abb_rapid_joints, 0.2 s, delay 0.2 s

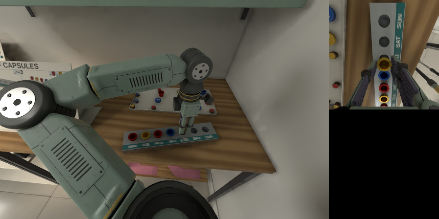R joints -66 110 65 131 58 94 6, 538 -36 871, 0 0 -100, -97 -24 0, 34. Torso joints 515. Base. Head 6 45. Camera 237 9 1247, 71 8 -70, 11 -99 0
MoveAbsJ [-66.0,110.3,65.0,130.8,58.4,94.4,5.6], vmax, fine, tool0;
g_MoveTo 34.4;
Set_torso [514.7];
Set_base [0.0,0.0,0.0];
Set_head [6.0,44.5];

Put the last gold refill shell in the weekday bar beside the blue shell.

MoveAbsJ [-65.9,108.9,68.1,132.8,61.5,92.2,5.0], vmax, fine, tool0;
g_MoveTo 0.0;
